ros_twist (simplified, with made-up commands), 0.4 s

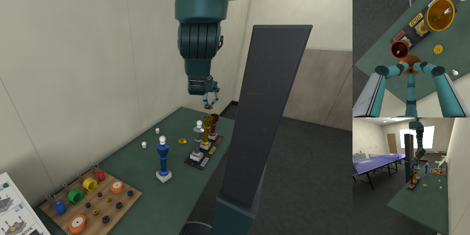R 214 -502 261, -5 5 -100, 94 35 -3, 14, tips 0 -16 152, 12 7 152, -13 8 152. Base. Camera -135 461 697, 47 -75 -47, -85 -53 1

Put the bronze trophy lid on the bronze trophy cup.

twist: {linear: {x: -0.054, y: -0.056, z: -0.003}, angular: {x: -0.08, y: -0.09, z: -0.14}}
gripper: {position: 0.001}
thumb: {thumb_x: 0.000, thumb_y: 0.002, thumb_z: 0.000}
index: {index_x: 0.001, index_y: 0.001, index_z: 0.003}
middle: {middle_x: 0.000, middle_y: 0.000, middle_z: -0.001}
cmd_vel: {linear: {x: 0.000, y: 0.000}, angular: {z: 0.000}}
